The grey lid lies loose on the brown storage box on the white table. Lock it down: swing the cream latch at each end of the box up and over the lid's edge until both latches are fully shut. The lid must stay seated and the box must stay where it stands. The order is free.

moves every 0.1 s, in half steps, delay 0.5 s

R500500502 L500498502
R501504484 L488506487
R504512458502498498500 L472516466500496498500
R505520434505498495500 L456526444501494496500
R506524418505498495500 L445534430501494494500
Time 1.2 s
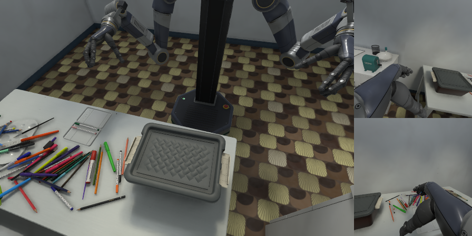C553 R432597393527567430431463438096t515488623i521606624m504606625r487607622l472604602e471639467 L596590352427566484489511599096t515512623i521394624m504394625r487393622l472396602e632624429

R508526410505498495500 L439538427499494494500
R508526410505498495500 L439538427499494496500e480496465
R508528410505498495500 L441538427499492496500e483494464
R508530410505498495500 L444538425499492494500
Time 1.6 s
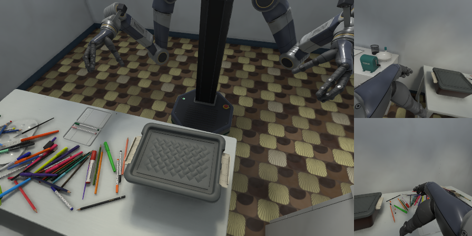C553 R433599386528568432431464437096t515488623i521606624m504606625r487607622l472604602e470639466 L592592347427567483487510599096t515512623i521394624m504394625r487393622l472396602e631625428

R507530412505500495500 L442540425499492494500
R507530412505500497500 L442542425499492496500
R507532412505498495500 L443544427499492496500
R507534412505498495500 L445546430501494496500e470484457
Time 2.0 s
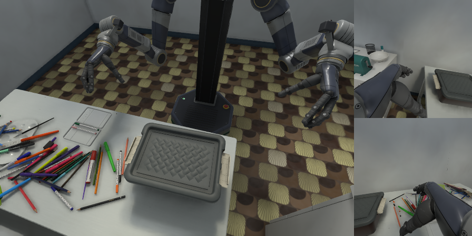C553 R434605369532569435431470434096t515488623i521606624m504606625r487607622l472604602e468637459 L581600332430569482484510598096t515512623i521394624m504394625r487393622l472396602e627624420

R506534418505498495500 L446546434501494496500e472482458
R507532426505500497500 L453544440499492496500e469484461
R506528442503500496500 L463536452499494496500
R504520458502500498500 L473526464498496498500
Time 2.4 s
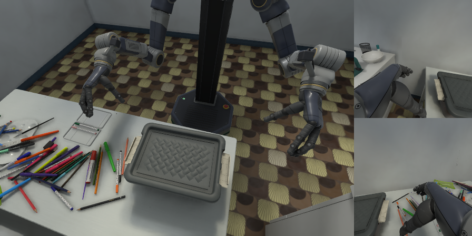C553 R436613347536571439431476431096t515488623i521606624m504606625r487607622l472604602e465633451 L567610313435572478479511597096t515512623i521394624m504394625r487393622l472396602e621623411

R501512476 L485514481
R500504492500500500500 L495504495
L500500500500498500500
hold
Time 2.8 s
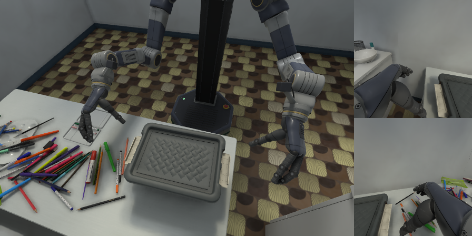C553 R438620329539572443432481429096t515488623i521606624m504606625r487607622l472604602e463627441 L556621299438575476476511596096t515512623i521394624m504394625r487393622l472396602e615619402

hold
R500498502
hold
R499496504 L501496504
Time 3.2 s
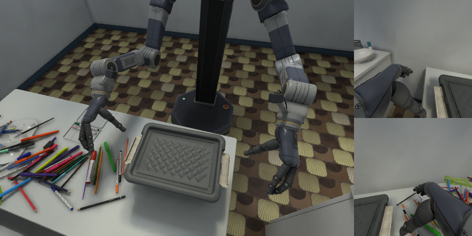C553 R439623324540573444432483429096t515488623i521606624m504606625r487607622l472604602e463625438 L553624295439575475474512596096t515512623i521394624m504394625r487393622l472396602e612618399

hold
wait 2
R500522490504506493500 L493522493505494503500
R500548478507512485500 L485548481513488509500
R503566466508514479500 L477566473516486511500
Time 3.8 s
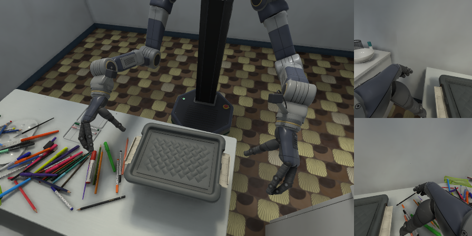C553 R438623324540573444432482429096t515488623i521606624m504606625r487607622l472604602e463625438 L553624295439575475474511596096t515512623i521394624m504394625r487393622l472396602e611618399

R508570461510514480500 L471570470518486512500
R514558462510514480500 L467558473520484512500
R518540469513516478500 L467540483522484513500
R516514483515516478500 L477512493522482511500
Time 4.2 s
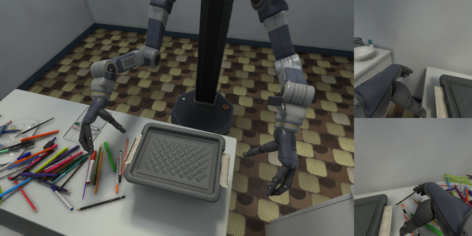C553 R438626323541572444429486431096t515488623i521606624m504606625r487607622l472604602e463624437 L552627294439575475471508595096t515512623i521394624m504394625r487393622l472396602e611618399

R509492496515516478500 L489490502524482511500
R503478505517516477500 L499476506524484511500e493470476
R500472508517514477500 L502472509524484511500
R504474509517514477500t502499500 L504474511527484509500
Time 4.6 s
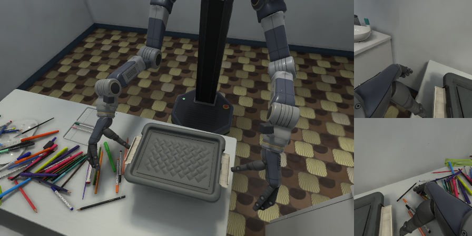C553 R440640314547569445421504438096t515488623i521606624m504606625r487607622l472604602e465621432 L546641287434572479460491591096t515512623i521394624m504394625r487393622l472396602e603617394

R506480509519514477500 L498480512527486509500
R513490507518514479500 L491490513525486509500
R517500507516512481500 L489500514525486509500
R518506504513506486500 L485502513517492505500
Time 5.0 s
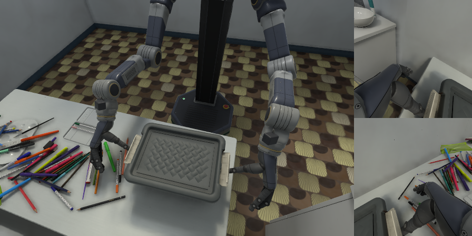C553 R442638313552567447417525450096t514488623i521606624m504606625r487607622l472604602e466616427 L543639287430570483451471582096t514512623i521394624m504394625r487393622l472396602e598612390

R520504500508502491500 L482502511509498504500
R523504498 L480502508t503503499
R523504496t501497499 L478502508t504505499
Rt502495499 Lt505506498
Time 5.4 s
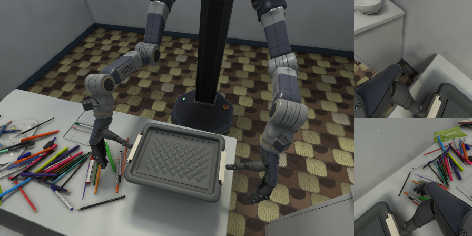C553 R444635315557565450418544463096t515488623i521606624m504606625r487607622l472604602e465610422 L543636290427568489445452568096t514511623i521394624m504394625r487393622l472396602e596607386

R521508496t503493498 Lt505508498
Rt504491498 Lt506511497
Rt504490497 Lt506511497
R519508496t504489497 Lt507512496
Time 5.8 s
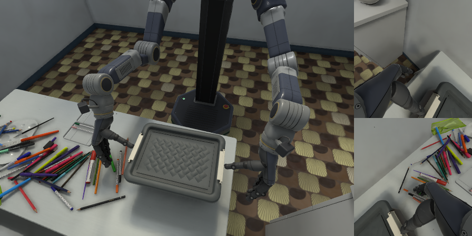C553 R446635315561563452421551467096t514492624i521606624m504606625r487607622l472604602e465607420 L541636291425566491445446563096t512507624i521394624m504394625r487393622l472396602e594605385

R511508498t505489497 L489502504t507513496
R502506500t505488496 L498502502t508514496
R489502506496500507500t504489496 L513496498495500497500t507514495
R475492511494498511500 L527488497489502494500
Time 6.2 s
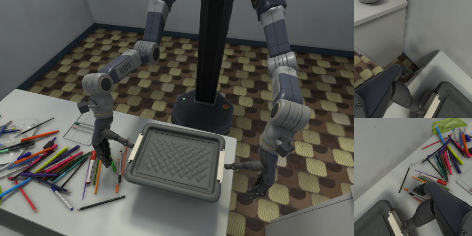C553 R446635315561563452421552467096t513493624i521606624m504606625r487607622l472604602e465607420 L541636291425565492446445563096t512507624i521394624m504394625r487393622l472396602e594605385

R461482521493496515500t499501501 L545482499485504491500t499499500
R455474530493494515500t498506503 L552474504485506491500t496493503
R453460540493494517500t497507502 L557458511482508490500t495492503
R458442549492492521500 L559440520478510487500e549510520
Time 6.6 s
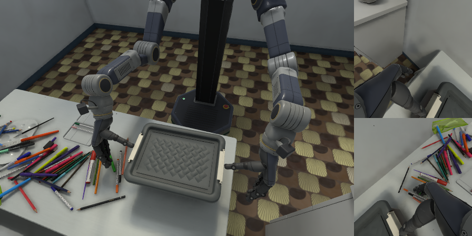C553 R446636315562563453421552467096t516487623i521606624m504606625r487607622l472604602e465607420 L542637291425566492446445564096t515510624i521394624m504394625r487393622l472396602e595606385

R467430553491490523500 L553430531478510487500e549508520
R477426553492490521500t500501501 L544426535478510487500e541506518
R487430546493490517500 L532430533480510488500
R490440539493492515500e483504513 L525438529484508491500
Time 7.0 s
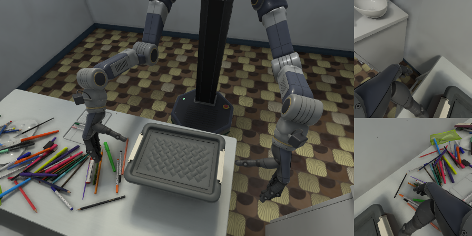C553 R437632320557567452418542461096t516484622i521606624m504606625r487607622l472604602e463610423 L552632291428569488445455571096t517516622i521394624m504394625r487393622l472396602e600608387

R496452530493494513500 L516452524487506493500
R498464522496496509500 L511464518491506494500
R500480512 L506480509
L503492505
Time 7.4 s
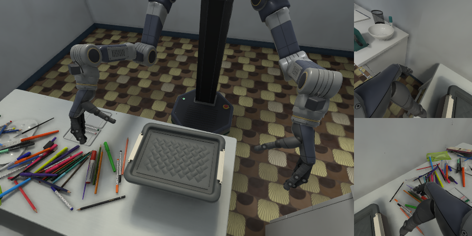C553 R430617330549572451415525454096t515488623i521606624m504606625r487607622l472604602e460614428 L563617297434573481447474581096t515513623i521394624m504394625r487393622l472396602e610610392

R500500502500498500500
hold
R500498502
hold
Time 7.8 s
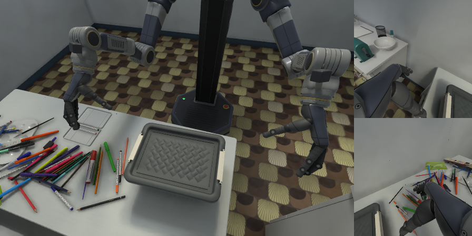C553 R429608336544574450415516449096t515488623i521606624m504606625r487607622l472604602e457615430 L566608301437575477450484585096t515513623i521394624m504394625r487393622l472396602e614611394

hold
hold
hold
hold
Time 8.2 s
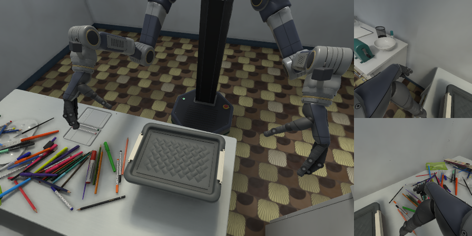C553 R429608336545574450416516449096t515488623i521606624m504606625r487607622l472604602e457615430 L566607301437575478450484585096t515513623i521394624m504394625r487393622l472396602e615610394

hold
hold
hold
hold
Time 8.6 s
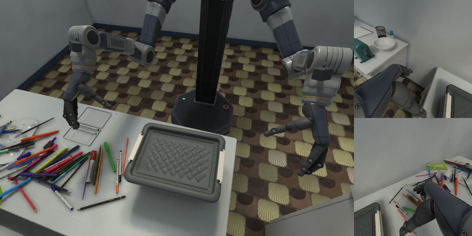C553 R429607336545574450416516449096t515488623i521606624m504606625r487607622l472604602e457615430 L566607301437575478450484585096t515513623i521394624m504394625r487393622l472396602e615610394

hold
L500498502
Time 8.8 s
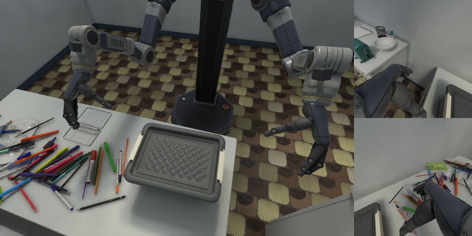C553 R429607336545574450416516449096t515488623i521606624m504606625r487607622l472604602e457615430 L566608301437575478450484585096t515513623i521394624m504394625r487393622l472396602e615610394

done
